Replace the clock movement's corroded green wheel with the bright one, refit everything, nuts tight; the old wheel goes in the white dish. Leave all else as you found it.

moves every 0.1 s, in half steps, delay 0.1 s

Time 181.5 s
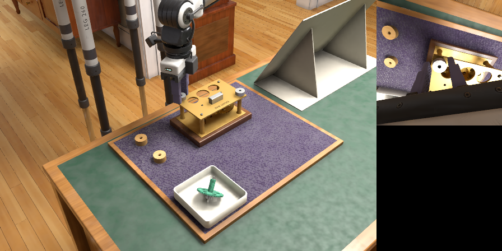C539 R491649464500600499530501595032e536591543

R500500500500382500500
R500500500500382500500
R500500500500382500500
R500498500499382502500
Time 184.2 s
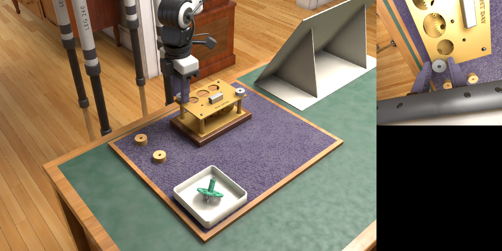C539 R491649464501600499554499416032e534577543

hold
hold
R500500500500526500500
R500500500500570500500
R500500500500604500500
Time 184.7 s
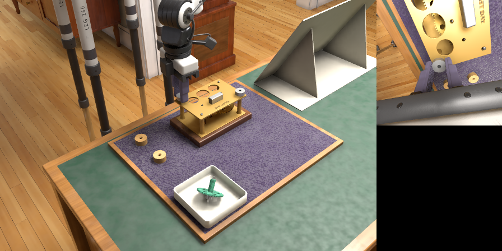C539 R491649464501600499553499415023e534577543

R500500500500616500500
R500500500500618500500
R500500500500618500500e506528500
R500500500500618500500
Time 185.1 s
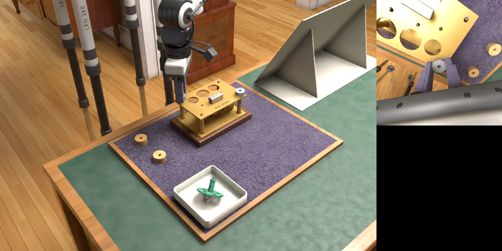C539 R491649464500600499484499401023e535581543

R500500500500618500500
R500500500500620500500
R500500500500620500500
R498500499500618500500
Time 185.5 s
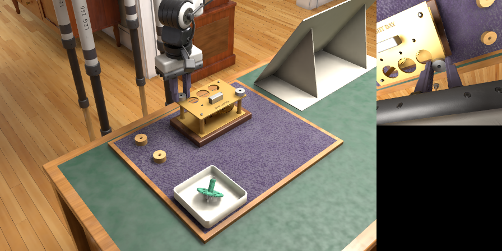C539 R491649464500600499410500456023e536585543

R499500497500618500500
R499500497500618500500
R498500499500618500500
R498500499498618499500
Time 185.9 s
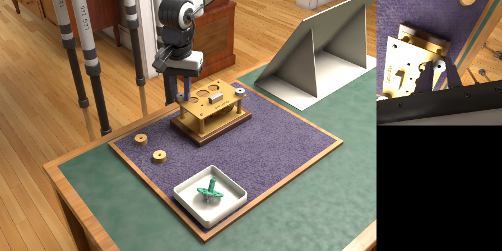C539 R491649464500600499408500538023e536588543

R498500499498618499500
R498500499500620500500
R498500499500620500500
R498500499500618500500
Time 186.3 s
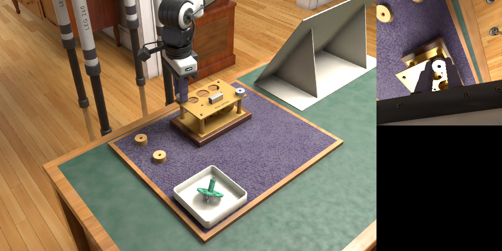C539 R491649464500600499467501594023e536590543

R498500499500618500500
R498500499500618500500
R498498499500618500500e502514501
R498498499500618500500
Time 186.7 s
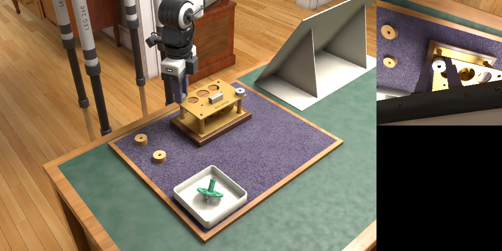C539 R491649464500600499549500587023e536592543

R498498499500620500500
R498498499500620500500
R498498499500618500500
R498498499500592500500
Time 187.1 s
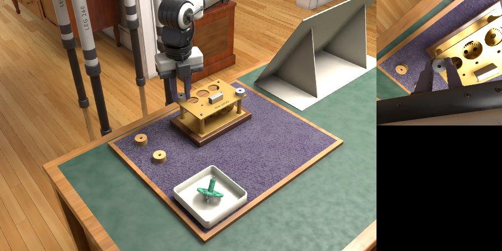C539 R491649464500600499598500521023e536594543

R498498499500548500500
hold
hold
hold
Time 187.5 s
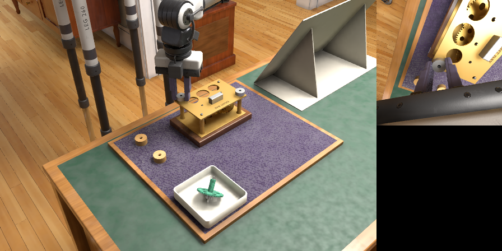C539 R491649464500600499598500479023e536594543

R498498499500500500510
R498498499500500500509
hold
hold
hold
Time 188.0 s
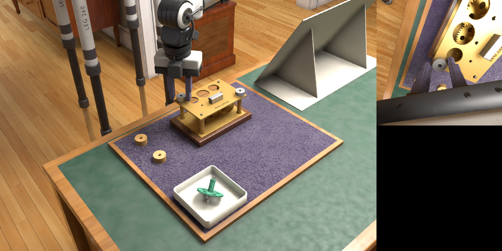C539 R491649464500600499598500478032e536594542

R502502501
R502502501500474500500
R500500500500430500500
R500500500500396500500
R500500500500384500500e500498500
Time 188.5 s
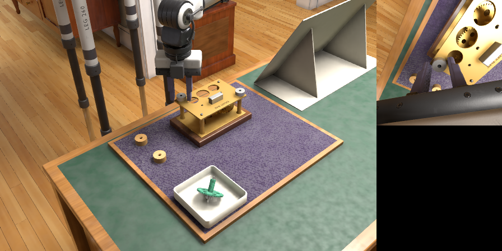C539 R491649464500600499600500500032e536594543

R500500500500382500500
R500500500500380500500
R500500500500382500500
R500500500500382500500
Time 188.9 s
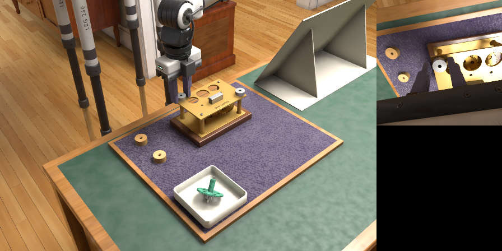C539 R491649464501600499574500567032e536593543

R500500500500382500500
R500500500498382499500e502496505
R500500500498382499500
R500500500499382502500
